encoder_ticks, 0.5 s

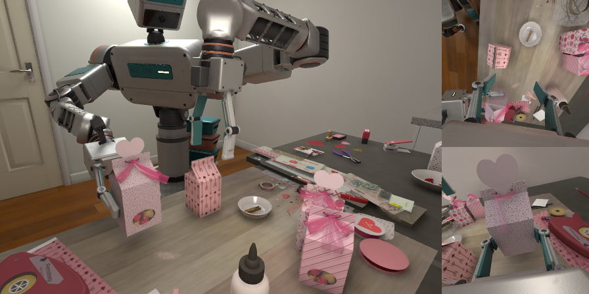R joints 85 -12 -83 57 -133 23 10, 689 342 858, 42 84 -35, 89 -45 0, 72. L joints -41 114 67 99 142 -113 41, 568 455 958, 6 -3 -100, 45 89 0, 98. Torso joints 175. Camera 1026 663 1133, -87 -35 -33, -38 92 3
3013,1906,1100,2699,535,2310,2163,72,1577,3342,2814,3176,3660,758,2519,98,175

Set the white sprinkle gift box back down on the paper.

3011,1906,1098,2697,538,2308,2162,71,1528,3633,2822,2880,3756,735,2509,98,176
